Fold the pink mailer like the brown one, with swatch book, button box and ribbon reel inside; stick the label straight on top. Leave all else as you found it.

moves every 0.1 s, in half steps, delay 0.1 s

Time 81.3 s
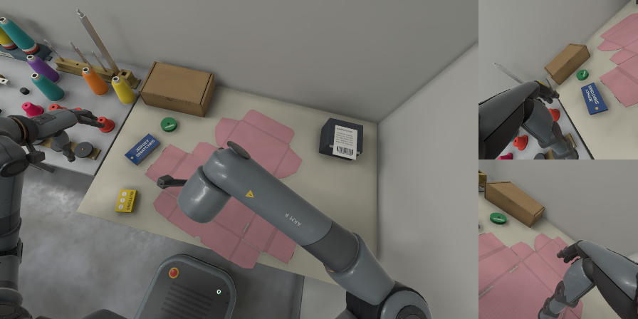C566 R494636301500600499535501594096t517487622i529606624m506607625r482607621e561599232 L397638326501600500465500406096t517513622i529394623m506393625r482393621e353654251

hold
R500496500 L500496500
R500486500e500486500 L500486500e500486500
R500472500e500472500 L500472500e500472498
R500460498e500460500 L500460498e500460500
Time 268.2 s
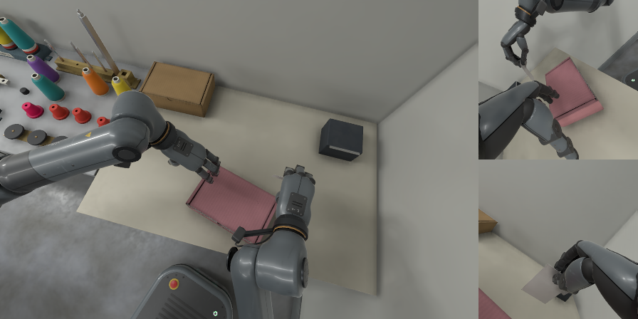C566 R531625292521584550528445579000t517546621i524557624m506558624r487551619e519641173 L473638304494600507406492533096t517513621i529394623m506393625r482393621e375603275

R391516464529498486500e455518430
R394516465528500484500e462512438
R394518465528500484500e465506443
R404516469526498485500
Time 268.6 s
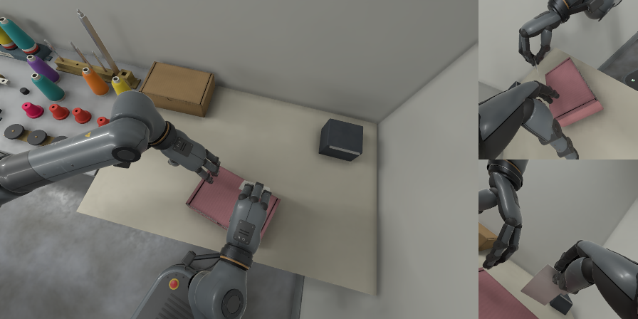C566 R509627284531568567521427565000t517546621i524557624m506558624r487550619e511645157 L473638304494600507406492533096t517513621i529394623m506393625r482393621e375603275

R443512483
hold
R499504503500498500500
hold
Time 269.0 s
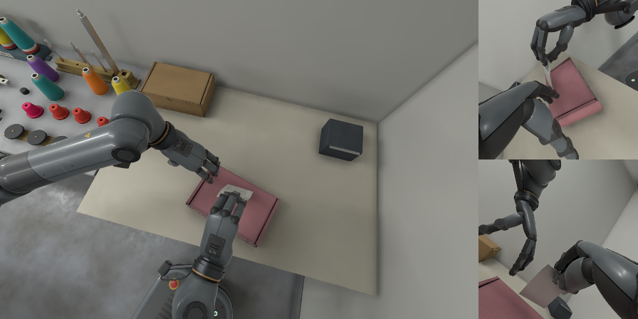C566 R499628281533560573517420558000t517546621i524557624m506558624r487550619e506645151 L473638304494600508406492533096t517513621i529394623m506393625r482393621e375603275

hold
hold
hold
hold
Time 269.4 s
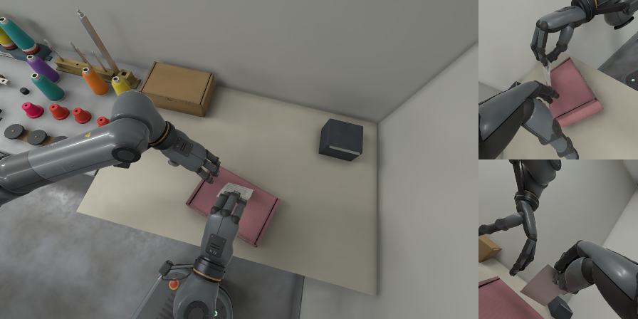C566 R499629281533560573516420558000t517546621i524557624m506558624r487550619e507645151 L473638304494600508406492533096t517513621i529394623m506393625r482393621e375603275

hold
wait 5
Rt503518491m500492496
hold
hold
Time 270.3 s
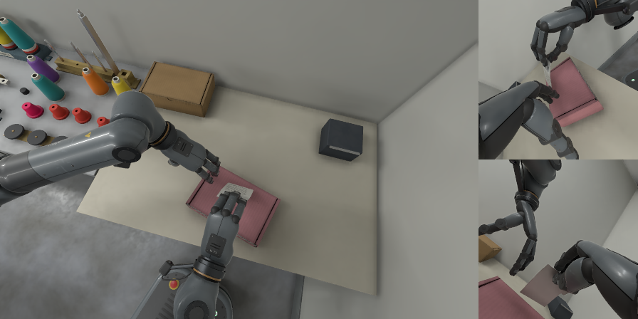C566 R499629281533560573516420558000t517546621i524557624m506558624r487550619e507645151 L473638304494600508406492533096t517513621i529394623m506393625r482393621e375603275

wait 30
Rt503517492
hold
hold
hold
hold
hold
hold
hold
hold
hold
hold
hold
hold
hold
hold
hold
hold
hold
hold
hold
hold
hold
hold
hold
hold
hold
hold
R501502502501504502500
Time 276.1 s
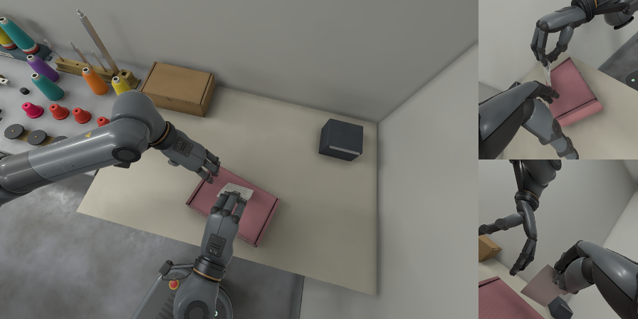C566 R499629281533560573516420558000t517546621i524557624m506558624r487550619e507645151 L473638304494600508406492533096t517513621i529394623m506393625r482393621e375603275

R504512515503520507500e494502531
R503524527507534512500e496502556
R499528518507526510500e513498545
R496528502e528496519
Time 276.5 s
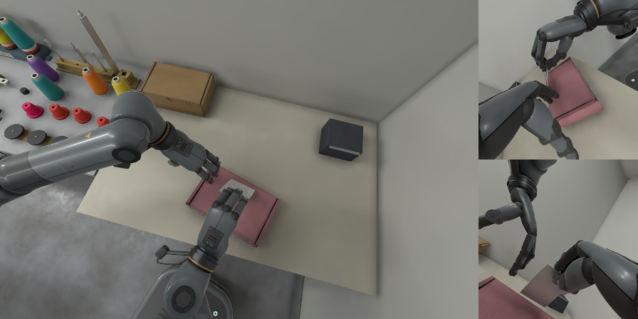C566 R500631284540560570528420553000t517546621i524557624m506558624r487550619e506645158 L473638304494600508406492533096t517513621i529394623m506393625r482393621e375603275

R493530483e523498492
R486534473
R485540474
R486542478 L506502498
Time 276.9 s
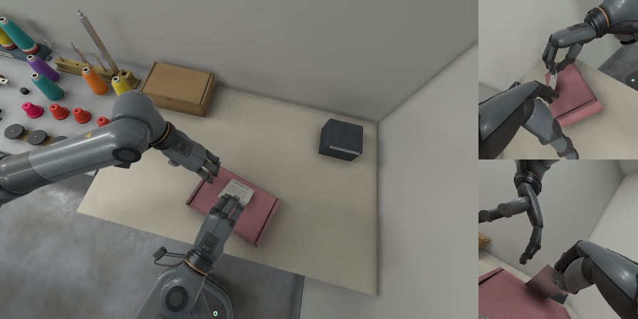C566 R498639281542560569532420550000t517546621i524557624m506558624r487550619e510645158 L473638304494600508406492533096t517513621i529394623m506393625r482393621e375603275

R490546482 L536516482
R494544487 L567534463501500502500
R497528493 L577548456
L569554462
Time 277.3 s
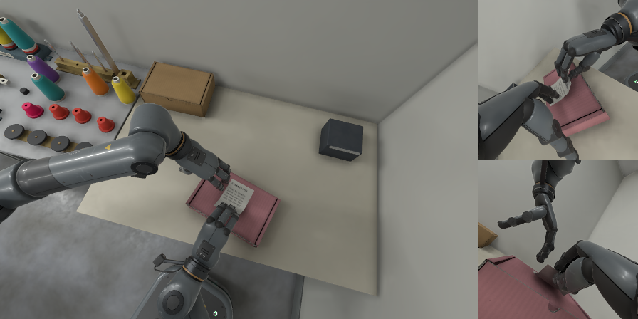C566 R496648278542560569532420550000t517546621i524557624m506558624r487550619e510645154 L480642300494600508406492533096t517513621i529394623m506393625r482393621e380606276

Rm500491496 L538546477
L512530493
L497524499
L497522499m500498500
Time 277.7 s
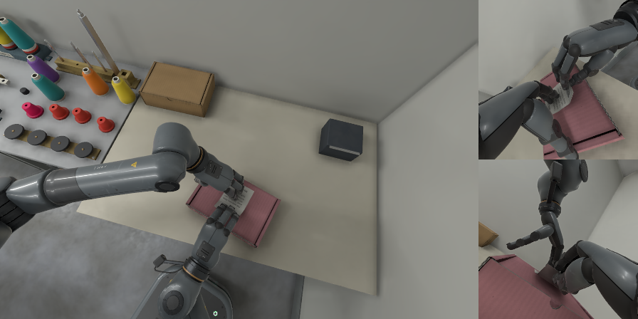C566 R495649277542560569532420550000t517546621i524557624m506558624r487551620e511645154 L490649295496600508406493533096t517513621i529394623m506394625r482393621e387610275

Lm500498500
hold
hold
Lm500497500
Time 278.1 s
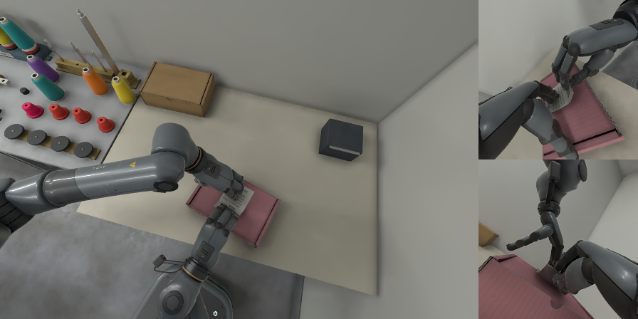C566 R495649277542560569532420551000t517546622i524557624m506557624r487551620e511645154 L490649295497600507406495533096t517513621i529394623m506394624r482393621e386611275

hold
hold
Li500502500m500496500
Li500503500
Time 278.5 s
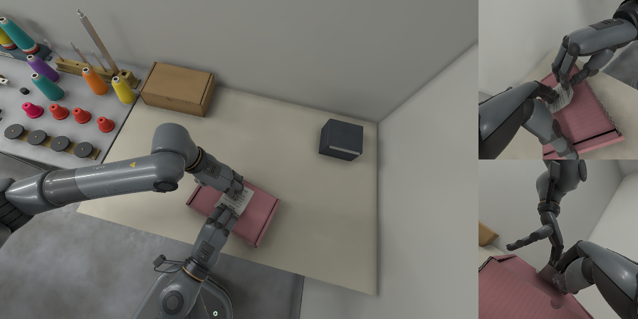C566 R495649277542560569532420551000t517546622i524557624m506557624r487551620e510645154 L490649295497600507406495533096t517513621i529394623m506394624r482393621e386611275

Li500505501
Li499509503m500495500
Li499511504
Li499512504m500495500
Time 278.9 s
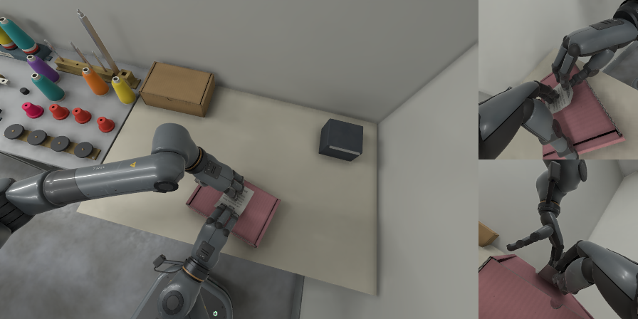C566 R495649277542560569532420551000t517546622i524557624m506557624r487551620e510645154 L490649295497600507406495533096t517513621i529395623m506393625r482393621e386611275

hold
Rt502511495i499493497m500495497 Li499510502m500502500
R500500500t500503499i500498499m500499499r500499500 L492518501m500503500
Rt500499500i500501500m500501500r500501500 Lm500503500
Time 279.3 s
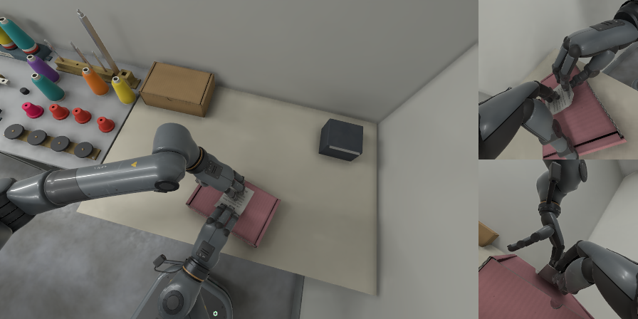C566 R495649277542560569532420551000t517545622i524557624m506557624r487552620e510645154 L491649295497600507406495533096t517513622i529397624m506391624r482393621e386611275

Rt500499500i500501500m500501500r500502500 Li499510502
Rt499498500i500502500m500502500r500502500 Li499511502
Rt499498500i500503500m500503500r500503500 Lm500502500
Rt499490500i501507500m500507500r499509500 Li499512503
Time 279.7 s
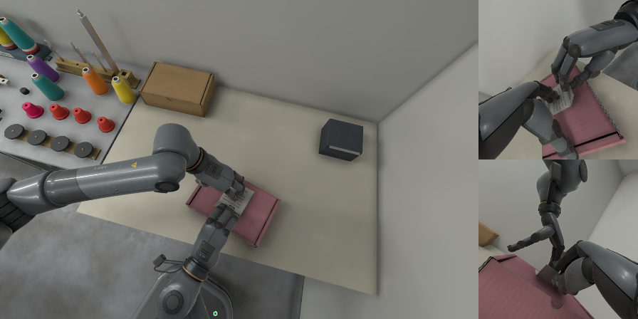C566 R495649277542560569532420551001t518542623i525559624m506559624r487554620e510645154 L491649295497600507406495533096t517513622i529399624m506392624r482393621e386611275

Rt499481500i501513501m500512501r499514501 Li499510502m500502501
Rt499474499i502517501m500516501r498518501
Rt499471498i502516501m500516501
Rt499475498i501509500m500509500r499512500 Li499508502m500503502
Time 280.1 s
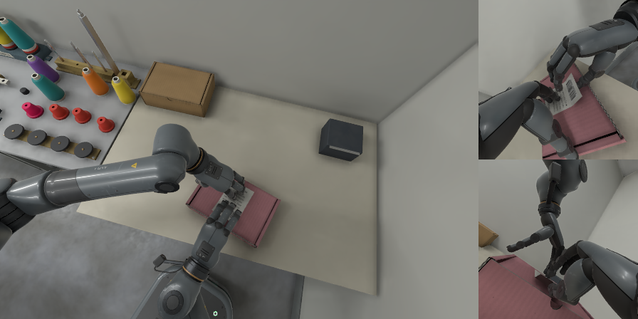C566 R496649278542559569532419550034t518523623i526574625m506574625r485570621e510645154 L491649294497600507406495533096t517513622i528403625m506392624r482393621e386611275

Rt499477498r499508500 Li499508502
Rt499479498
Rt499480498 Li500505500
R495516493 L493518505i500503500m500503501
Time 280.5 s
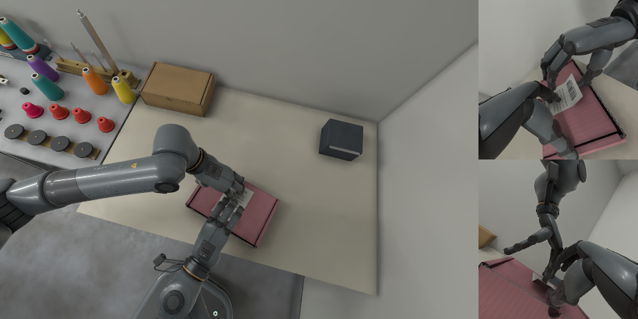C566 R496647278542559569532419550048t518515622i526579625m506580625r484580621e510645154 L491649294497600507406495533096t517513622i528405626m506392625r482393621e386611275

R491516484i500502500 Li500502500
R484518472t498482498i500501500 Li500503501
R475516461t498482498
R473510453t498483498 Li500502500
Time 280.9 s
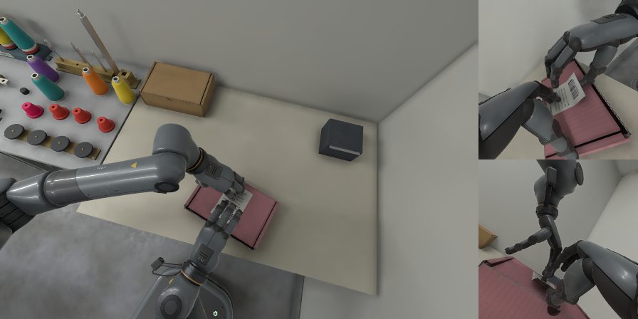C566 R495647276542559569532419550047t518517622i527580625m506580625r484580621e510645152 L491649294497600507406495534096t517513622i528405626m506393624r482393621e386611275

R482498449t498484498 Li500500499
R498486449 L492514506
R520478455 L493500503i500499500
R541474463t497492499 L488486492i500501501m500502501
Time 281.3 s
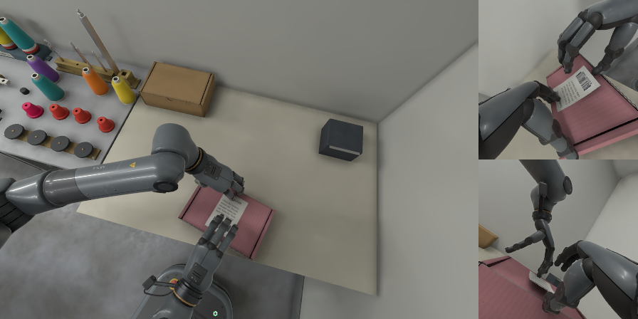C566 R492645265541559569532420550058t517506621i527580625m506580625r484580621e511644145 L490649294497600507406495534096t517513622i528403625m506392624r482393621e386611275

R554480475t499505502 L479482472i500497500
R548488480t500510503 L472490455i501493498m500499499
R526494489t501510503 L474504455i501491498
L481516465
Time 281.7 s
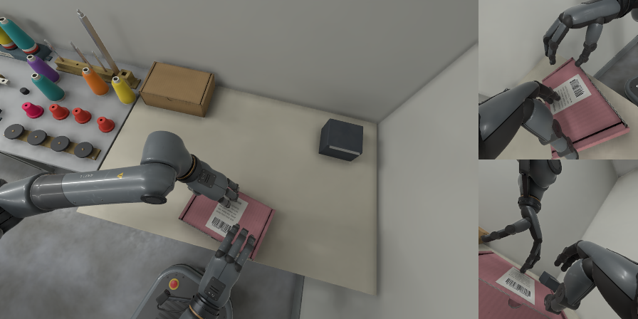C566 R502642260541560569532420551057t516507622i527580625m506580625r484580621e517641136 L486647289494600508406492533096t517513622i528401625m506394625r482393621e382610274

L488528483m500499500
L496528495
Rt500501500 L498524501
L498522501
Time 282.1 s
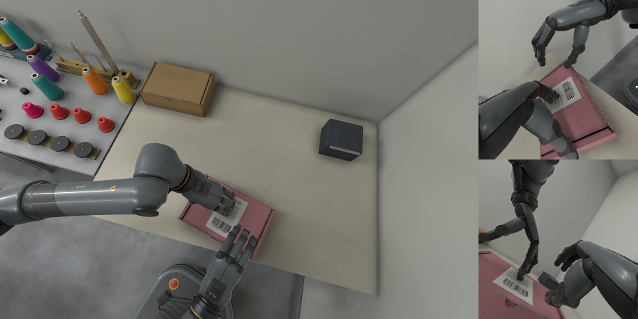C566 R502641259542560569532420551051t517513624i527580625m506580625r484580621e517640136 L484649284496600508406494533096t517513622i529394623m506394624r482393621e378612271

hold
Lm500498501
hold
Lm500497502
R502502504
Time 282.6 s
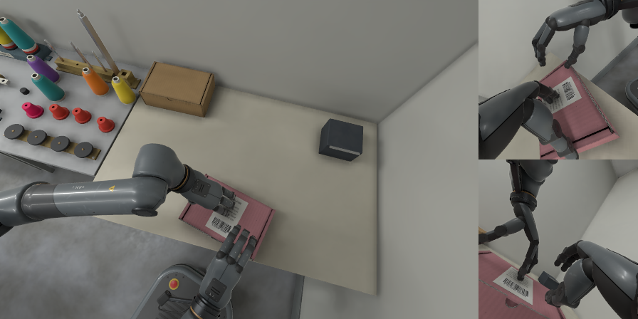C566 R502641259542560569532420550051t517513624i527580625m506580625r484580621e517640136 L484650284498600508406495533096t517513622i529394623m506394624r482393621e378612271

R503504503
R503504503 Lm500496501
hold
hold
Lm500495501
hold
hold
Lm500494500
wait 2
Lm500494500
Lm500493500
R503500503 L500520500
R505486507 L497494503
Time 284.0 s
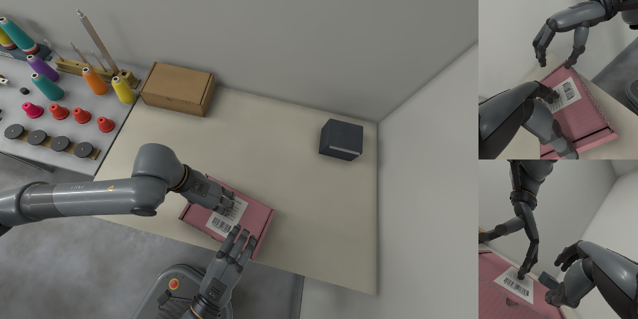C566 R502641260542560569532420550051t517513624i527580625m506580625r484580621e517640136 L484649284498600508406495533096t517513622i529394623m506394625r482393621e377612271

R507468510 L493460509
R507456510e501502513 L486434523m500499499
R506452508 L473430533m500504499
R503454507 L464434542m500505500
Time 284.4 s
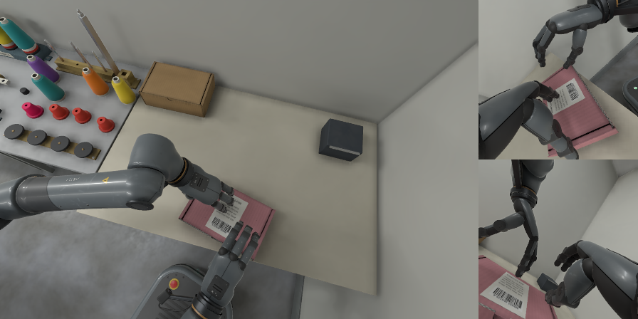C566 R504636261542560568532420551051t517513624i527580625m506580625r484580621e517641138 L482642286494600508406492533096t517513622i529394623m506388625r482393621e377608273

R504456509 L463440544
R503470507 L476460530
L491484510
hold
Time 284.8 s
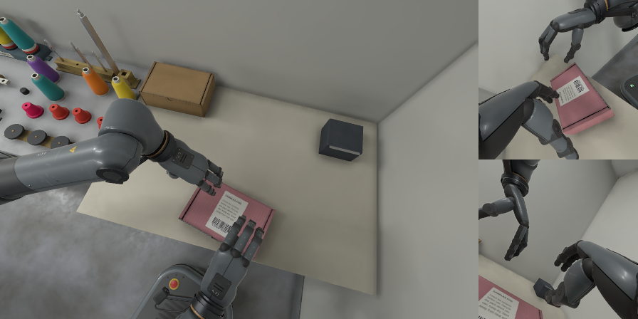C566 R504627263542560568532420551051t517513624i527580625m506580625r484580621e516642141 L475630294494599508406491533096t517513621i529394623m506392625r482393621e374602275

L502500499500500500500
hold
hold
L502502499
R499500498 L502502499
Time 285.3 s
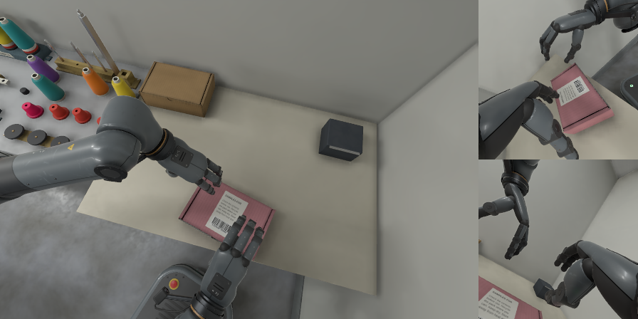C566 R504627263542560569532420551051t517513624i527580625m506580625r484580621e516642141 L475629295494599508406491533096t517513622i529394623m506393625r482393621e374602275

hold
hold
hold
hold
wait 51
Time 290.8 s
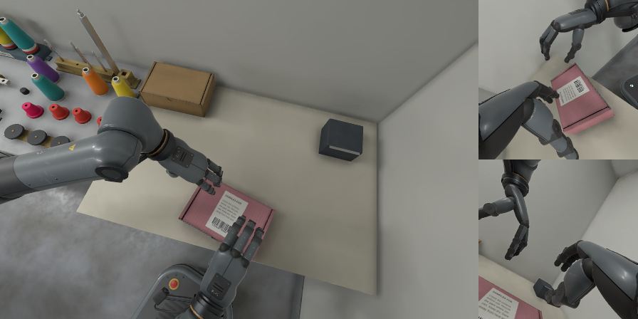C566 R504627263542560569532420551051t517513624i527580625m506580625r484580621e516642141 L475630295494599508406491533096t517513622i529394623m506393625r482393621e374602275

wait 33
R525490492 L506522469
R548480486 L513544440500498500500
R556476483 L516550426500496500500
R553478482 L514552426500496500500
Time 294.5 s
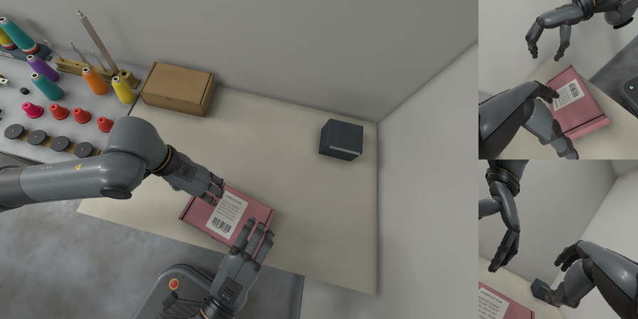C566 R511624261541560569532420551051t517513624i527580625m506580625r484580621e518640138 L477636286494599508406491532096t517513622i529394623m506393625r482393621e374604274

R532486488 L511560439500496500500
L509564455
L505556476
L501540493
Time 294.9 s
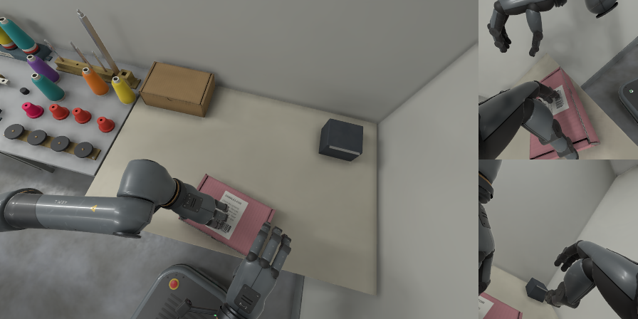C566 R516622259541560569532420551051t517513624i527580625m506580625r484580621e522638134 L479649274493600507405491530096t517513622i529394623m506393625r482393621e373611269

L497526499
hold
Lm500498501
R503502503 L496520502
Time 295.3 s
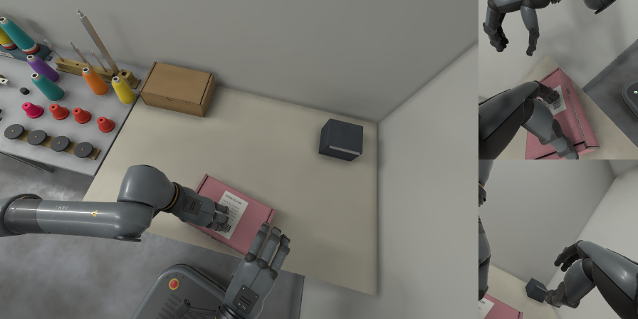C566 R516621259542560569532420551051t517513624i527580625m506580625r484580621e521638135 L480650274497600508405495530096t517513622i529394623m506394624r482393622e372612267

Lm500497501
hold
R504502505e508498503 Lm500496501
R506502504e511498504
Re505500502 Lm500496502
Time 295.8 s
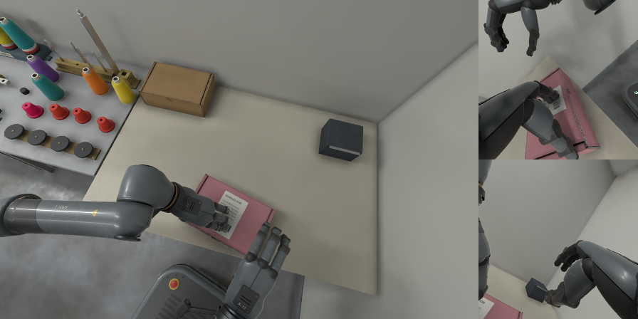C566 R516622259542560569532420551051t517513624i527580625m506580625r484580621e522638135 L480650274498600508405496530096t517513622i529394623m506394624r482393622e371612267

hold
hold
Lm500495501
hold
Lm500494500
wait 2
Lm500493500
hold
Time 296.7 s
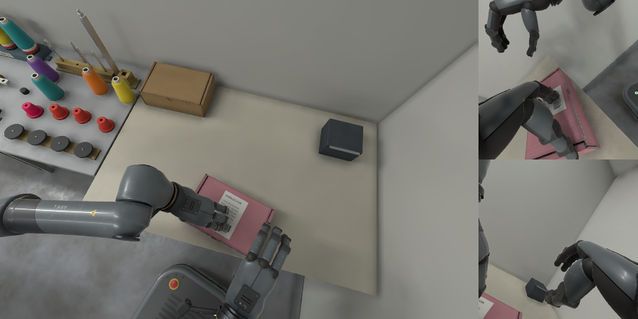C566 R516622259542560569532420551051t517513624i527580625m506580625r484580621e523638135 L479650274498600508405496530096t517513622i529394623m506394625r482393622e371613267

hold
L496482506m500493500
L492446512
L487422530m500500499
L472422542m500504500
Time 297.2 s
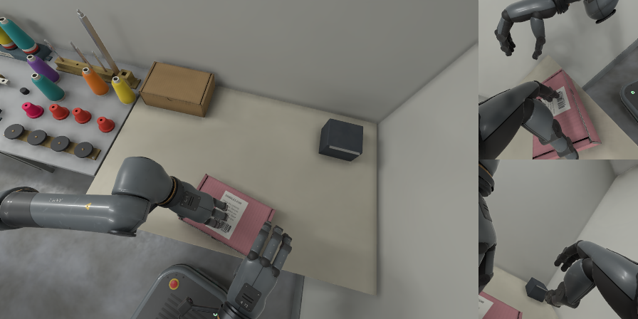C566 R517622260542560569532420551051t517513624i527580625m506580625r484580621e523638135 L478643276495600507405493530096t517513622i529394623m506387625r482393622e372610269

R496498500 L465428550m500505500
L468434551
L481460532
hold
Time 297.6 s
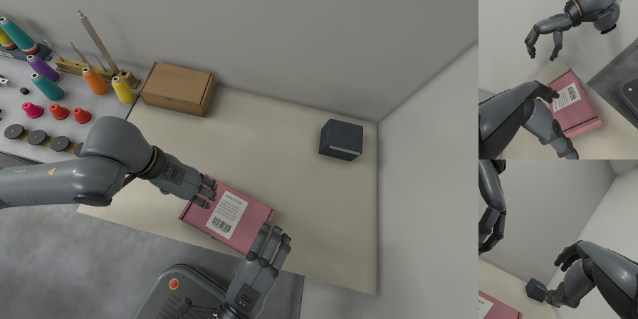C566 R517622260542560569532420551051t517513624i527580625m506580625r484580621e523638135 L472628286494600508405492530096t517513622i529394623m506392625r482393622e369602273

hold
hold
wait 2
R502500499 L502500499
hold
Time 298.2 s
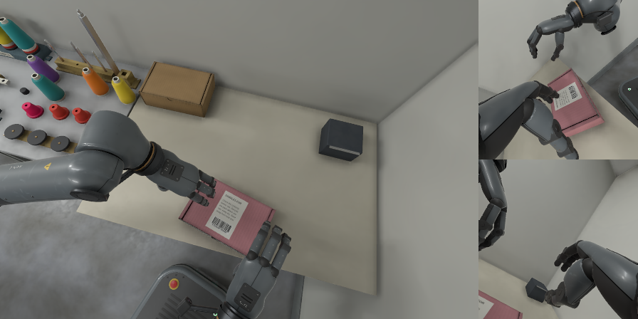C566 R517622260542560569532420551051t517513624i527580625m506580625r484580621e523638135 L471628287493599507405491530096t517513622i529394623m506393625r482393622e369601273

hold
hold
hold
hold
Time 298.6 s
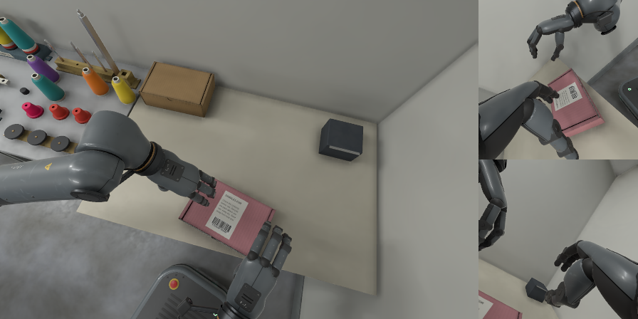C566 R517622260541560569532420551051t517513624i527580625m506580625r484580621e523638135 L472627286493599508405491530096t517513622i529394623m506393625r482393622e369601273

hold
hold
hold
hold
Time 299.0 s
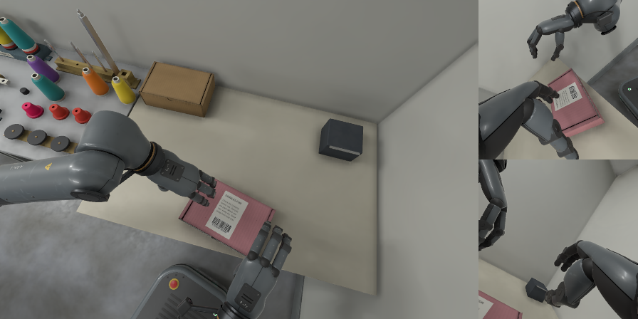C566 R517622260542560569532420551051t517513624i527580625m506580625r484580621e523638135 L472627286493599508405491530096t517513622i529394623m506393625r482393622e369601273

hold
hold
hold
hold
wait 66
done
